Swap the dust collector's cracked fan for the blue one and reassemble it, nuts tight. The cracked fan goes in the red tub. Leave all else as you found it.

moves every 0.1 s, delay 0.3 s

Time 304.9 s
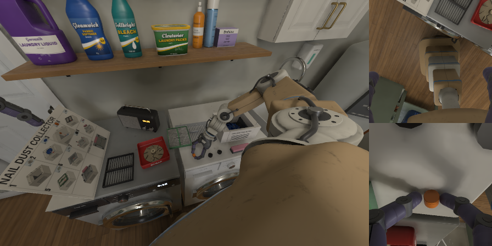C544 R516656347457588481541500409019t500482646i500518646e579550345 L416539280500600500571500571126t500575646i500426647e437477217 E455544

R501500498t500509496i500486494
Rt500513494i500480491
Ri500482492
Ri500481492
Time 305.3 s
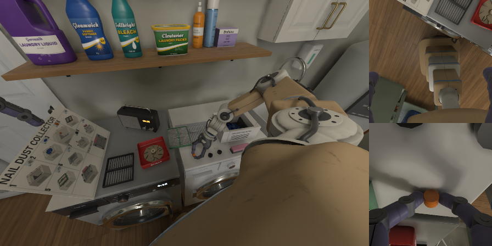C544 R516656347457588481541500409016t500484646i500517647e579550345 L416539280500600500571500571126t500575646i500426647e437477217 E455544

hold
hold
R498494497504500491500
R497490495508499481500
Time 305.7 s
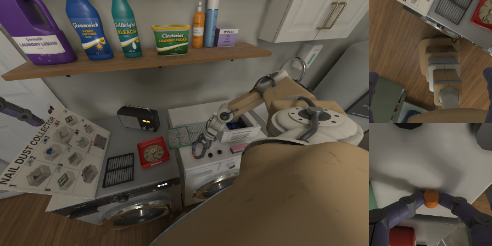C544 R516657347457588481541500409013t500486645i500515646e579550345 L416539280500600500571500571126t500575646i500426647e437477217 E455544

R495489496511499475500
R495492497513500472500e441494517
R495495497514500470500e422497514
R495496498514499470500e412502505
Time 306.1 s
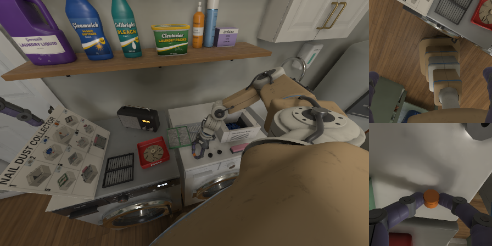C544 R516655346473596487542499409013t500486645i500515646e575549347 L416539280500600500571500571126t500575646i500426647e437477217 E455544

R494497498514499470500e409507494
R495499497514500470500e409514481
R496501496514500470500e407520466
R496502496514500472500e419522456
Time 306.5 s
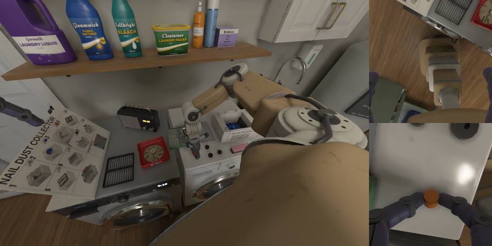C544 R516654346515599506542499409013t500486645i500515646e547548352 L416539280500600500571500571126t500575646i500426647e437477217 E455544

R496505497511500479500e441523457
R497506497507499488500e465519468
R499503498503499495500t500510496i500484494
Rt500508497i500486495
